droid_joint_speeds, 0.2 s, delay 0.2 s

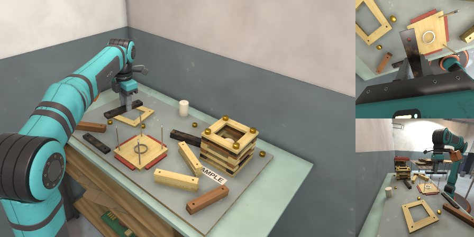R joints -37 0 92 0 88 -141, 536 359 214, -1 0 -100, -3 -100 0, 28. Base. Camera 43 -439 789, 58 59 -57, 73 -69 2

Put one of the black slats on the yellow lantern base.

[0.01, 0.01, 0.08, -0.02, -0.09, -0.10, 0.80, 0.000, 0.000, 0.00]
